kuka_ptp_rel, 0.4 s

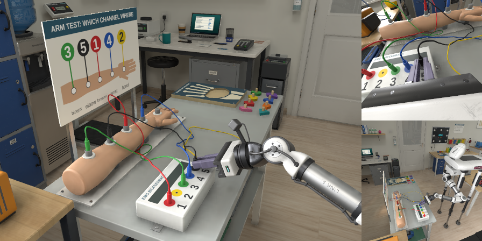R joints -114 66 94 132 143 42 -36, 691 273 71, 91 11 -39, 13 -99 1, 11. Torso joints 558. Base. Camera 349 920 540, 48 -77 -42, -85 -53 0

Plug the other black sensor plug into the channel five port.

PTP_REL {A1 -0.22, A2 -0.31, A3 1.40, A4 -0.47, A5 1.30, A6 -0.94, A7 -0.11}
GRIP(0.0)
